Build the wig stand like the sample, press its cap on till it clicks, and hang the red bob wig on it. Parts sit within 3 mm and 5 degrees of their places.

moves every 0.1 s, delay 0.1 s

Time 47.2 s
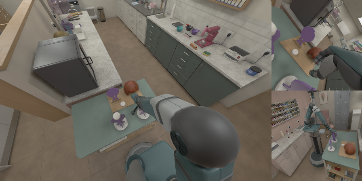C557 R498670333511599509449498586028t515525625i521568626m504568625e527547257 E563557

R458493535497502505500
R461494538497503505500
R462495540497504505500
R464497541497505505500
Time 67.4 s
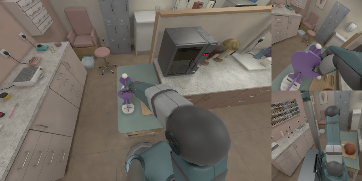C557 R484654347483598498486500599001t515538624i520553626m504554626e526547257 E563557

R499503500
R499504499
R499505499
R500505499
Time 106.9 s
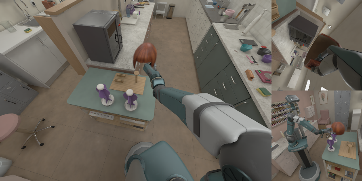C557 R528602367545519587417473548000t515536624i522550625m504553625e539537242 E563557

hold
hold
B496500500
B484500500
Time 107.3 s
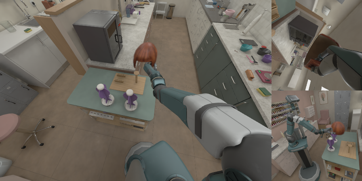C557 R528602366545520587417473549000t515536624i522550625m504553625e540537241 E563557

B468500500
B454500500
B448500501
B449500501
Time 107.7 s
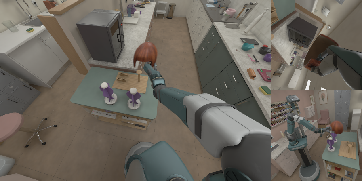C557 R528602367545520587417473549000t515537624i522550625m504553625e539537241 E563557

B459500500
B473500500
Rt507516495i499495498
hold
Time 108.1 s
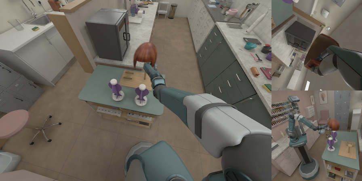C557 R529602367545520587417473549000t515537624i522550625m504553625e541537242 E563557

hold
hold
hold
hold
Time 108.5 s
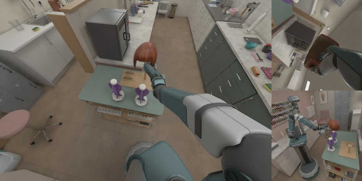C557 R528602367545520587417473549000t515537624i521551625m504553625e539537241 E563557

hold
hold
hold
hold
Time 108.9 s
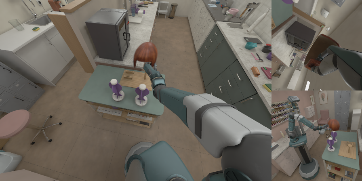C557 R528602367545520587417473549000t515537624i521551625m504553625e539537241 E563557

R501506496
R501515492
R502528487
R503538482
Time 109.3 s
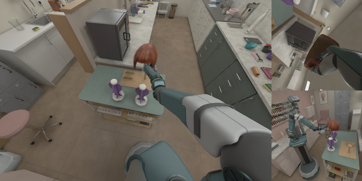C557 R528605365545520587417473549000t516537624i521551625m504553625e539537242 E563557

R503544480
R503545479
R503545479
R503543479
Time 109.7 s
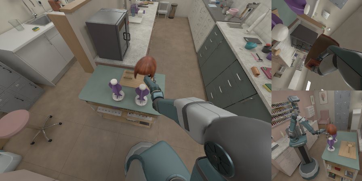C557 R529622357544520587417473548000t516537624i521551625m504553625e538541250 E563557

R503539482
R503532485
R502523490
R501514494
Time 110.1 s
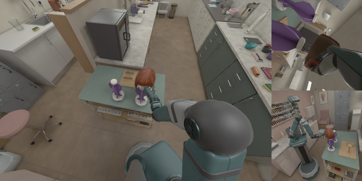C557 R530639349544520587417473548000t516537624i521551625m504553625e537549261 E563557

R501507497
hold
hold
hold
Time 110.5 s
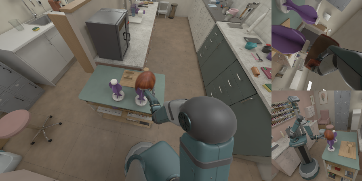C557 R531643347544520587417473548000t516537624i521551625m504553625e536551264 E563557

R500505502500500498500
R501514504499500496500
R501524504499500496500
R501531503
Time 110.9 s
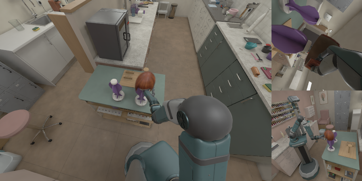C557 R531646349545519587416476549000t516537624i521551625m504552625e536553266 E563557

R500535501500500499500
R500536500
R500536499
R500535500
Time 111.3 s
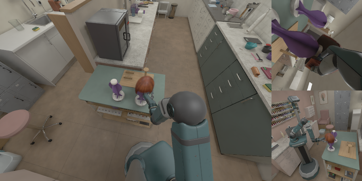C557 R531660349546518587415478549000t516537624i521552625m504552625e535565276 E563557

R500531500
R500527499
R500521499
R500516499
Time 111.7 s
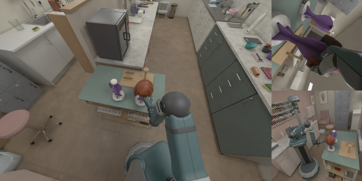C557 R531674349546518587416478549000t517537625i522553626m504551624e534578284 E563557

R500511500
R500507500
R500503500
R500501499
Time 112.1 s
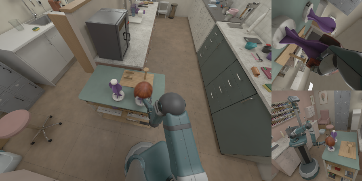C557 R531679349546518587415478549000t517537625i522552625m504552624e533583286 E563557

Rt504516494i499492497m501491495
hold
R500500500500500500500
R500500500498500498500
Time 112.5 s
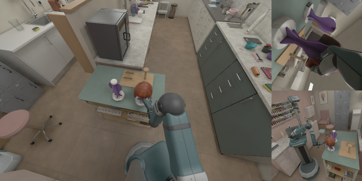C557 R531679349546518587415478549000t517537625i521552625m504552624e533583286 E563557

R501500500497500495500
R501502501496500493500
R501504501496500493500
R501504500494499494500
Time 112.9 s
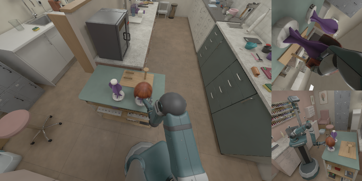C557 R531680349547519586414486549000t517537625i521552625m504552624e533582286 E563557

R500503499492499496500
R500501499492500497500
R500500500494500498500
R500500500496500499500
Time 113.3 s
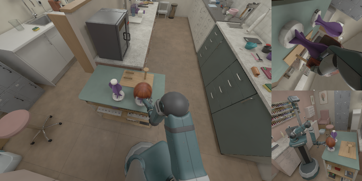C557 R531682349548524585413497550000t517537624i521553626m504551624e533578284 E563557

hold
hold
Rt502512496i499494498m500494497
Rt501504499i500498499m500498499
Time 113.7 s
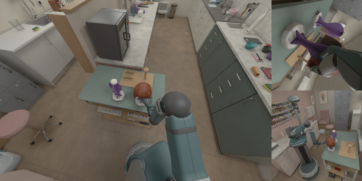C557 R531682349548527584413500549000t517537624i521553626m504551624e533576283 E563557

Rt500499500i500501500m500501500
Rt500497500i500503500m500503500
Rt500495500i500505500m500505500
Rt500493499i500510499m500510500
